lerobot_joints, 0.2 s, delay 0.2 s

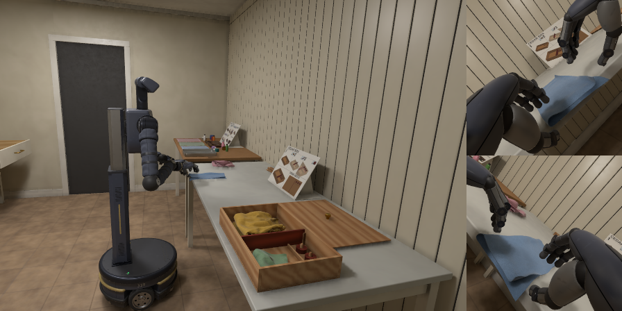R joints -3 30 -56 126 -39 -43 55, 383 0 48, 52 27 -81, 72 38 58, 45, tips 15 17 124, 21 77 126, 4 77 125, -12 77 122, -28 79 110. L joints -23 49 -32 125 -60 -16 88, 370 134 26, 53 -33 -78, -67 40 -63, 45, tips 15 -17 124, 21 -77 126, 4 -77 125, -13 -78 122, -28 -80 109. Torso joints 713. Base. Camera -46 -1911 605, 35 91 -21, 93 -35 4
{"right_j1.pos": -2.9, "right_j2.pos": 30.4, "right_j3.pos": -56.1, "right_j4.pos": 126.0, "right_j5.pos": -38.8, "right_j6.pos": -42.7, "right_j7.pos": 55.4, "right_grip.pos": 47, "right_thumb_x.pos": 14.8, "right_thumb_y.pos": 17.3, "right_thumb_z.pos": 124.1, "right_index_x.pos": 20.9, "right_index_y.pos": 77.0, "right_index_z.pos": 125.5, "right_middle_x.pos": 4.0, "right_middle_y.pos": 76.9, "right_middle_z.pos": 125.3, "right_ring_x.pos": -12.3, "right_ring_y.pos": 77.0, "right_ring_z.pos": 122.0, "right_little_x.pos": -27.6, "right_little_y.pos": 79.3, "right_little_z.pos": 109.6, "left_j1.pos": -23.1, "left_j2.pos": 48.9, "left_j3.pos": -32.0, "left_j4.pos": 125.2, "left_j5.pos": -60.5, "left_j6.pos": -16.0, "left_j7.pos": 87.7, "left_grip.pos": 46, "left_thumb_x.pos": 15.2, "left_thumb_y.pos": -17.0, "left_thumb_z.pos": 124.4, "left_index_x.pos": 21.5, "left_index_y.pos": -76.6, "left_index_z.pos": 125.5, "left_middle_x.pos": 4.5, "left_middle_y.pos": -76.6, "left_middle_z.pos": 124.9, "left_ring_x.pos": -12.8, "left_ring_y.pos": -77.6, "left_ring_z.pos": 121.8, "left_little_x.pos": -27.8, "left_little_y.pos": -79.6, "left_little_z.pos": 109.4, "t1.pos": 713.1, "forward.pos": 0.0, "left.pos": 0.0, "turn_left.pos": 0.0}

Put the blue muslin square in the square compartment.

{"right_j1.pos": -16.3, "right_j2.pos": 23.5, "right_j3.pos": -50.8, "right_j4.pos": 118.0, "right_j5.pos": -71.5, "right_j6.pos": -31.6, "right_j7.pos": 75.4, "right_grip.pos": 47, "right_thumb_x.pos": 14.9, "right_thumb_y.pos": 17.0, "right_thumb_z.pos": 124.1, "right_index_x.pos": 20.9, "right_index_y.pos": 77.0, "right_index_z.pos": 125.5, "right_middle_x.pos": 4.1, "right_middle_y.pos": 76.4, "right_middle_z.pos": 125.3, "right_ring_x.pos": -12.2, "right_ring_y.pos": 77.0, "right_ring_z.pos": 122.0, "right_little_x.pos": -27.6, "right_little_y.pos": 79.4, "right_little_z.pos": 109.6, "left_j1.pos": -35.5, "left_j2.pos": 21.7, "left_j3.pos": -7.5, "left_j4.pos": 119.7, "left_j5.pos": -78.0, "left_j6.pos": 14.9, "left_j7.pos": 88.6, "left_grip.pos": 46, "left_thumb_x.pos": 15.3, "left_thumb_y.pos": -17.1, "left_thumb_z.pos": 124.4, "left_index_x.pos": 21.4, "left_index_y.pos": -76.6, "left_index_z.pos": 125.5, "left_middle_x.pos": 4.5, "left_middle_y.pos": -76.6, "left_middle_z.pos": 124.9, "left_ring_x.pos": -12.8, "left_ring_y.pos": -77.6, "left_ring_z.pos": 121.8, "left_little_x.pos": -27.7, "left_little_y.pos": -79.7, "left_little_z.pos": 109.4, "t1.pos": 713.8, "forward.pos": 0.0, "left.pos": 0.0, "turn_left.pos": 0.0}
